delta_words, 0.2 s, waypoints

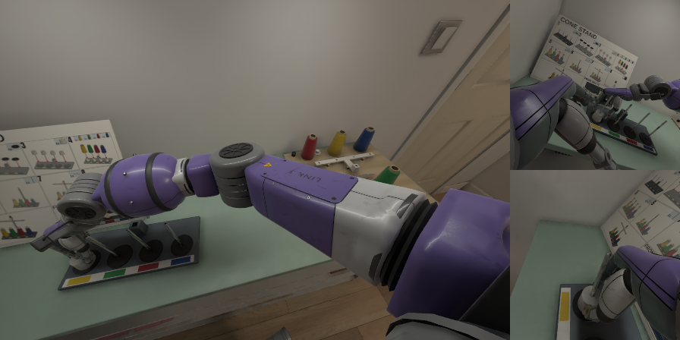R -431 443 137, -8 94 -32, -97 0 25, 18, tips 14 22 124, 15 65 126, 7 45 63, -10 43 56. L -463 315 -59, 73 50 47, 55 0 -84, 96, tips 15 12 123, 21 -106 124, 4 -106 125, -13 -107 122. Base. Head -29 46. Camera 491, 0 72 70, 100 0 0

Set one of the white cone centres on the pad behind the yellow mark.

R right 0 cw 1 close 14t500503499i500497499m500499501r500499501 L right 0 B500500500 E501500
